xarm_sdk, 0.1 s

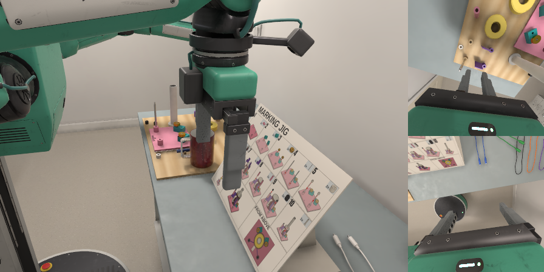R 425 -548 384, 0 0 -100, 0 -100 0, 110. L 710 429 185, 0 -1 -100, -98 -17 1, 26. Base. Camera 313 -871 579, 26 86 -44, 96 -28 2
right.set_servo_cartesian([425.1, -548.3, 384.3, -180.0, 0.1, 0.0])
right.set_gripper_position(850)
left.set_servo_cartesian([709.6, 429.2, 185.3, 179.7, -0.4, -80.0])
left.set_gripper_position(202)
base.move(0.0, 0.0, 0.0)

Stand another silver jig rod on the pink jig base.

right.set_servo_cartesian([424.7, -548.4, 384.3, -179.9, 0.0, 0.0])
left.set_servo_cartesian([739.7, 444.2, 176.3, 180.2, 0.1, -73.1])
base.move(0.0, 0.1, 0.0)
